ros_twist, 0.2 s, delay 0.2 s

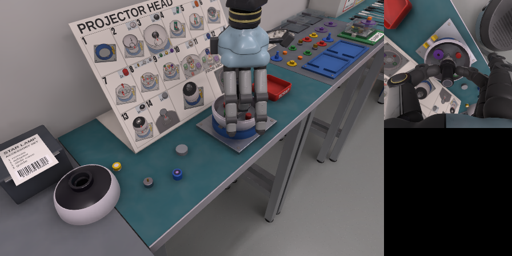R 553 -380 83, -1 -1 -100, -65 76 0, 31, tips 0 -29 158, 30 98 175, 0 26 160, -30 98 175. Camera 313 72 439, 49 -57 -66, -78 -62 -4

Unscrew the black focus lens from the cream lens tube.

twist: {linear: {x: 0.004, y: -0.001, z: -0.001}, angular: {x: 0.03, y: 0.02, z: 0.13}}
gripper: {position: 0.038}
thumb: {thumb_x: 0.000, thumb_y: -0.021, thumb_z: 0.000}
index: {index_x: 0.000, index_y: 0.000, index_z: 0.000}
middle: {middle_x: 0.000, middle_y: 0.018, middle_z: 0.001}
ring: {ring_x: 0.000, ring_y: 0.000, ring_z: 0.000}
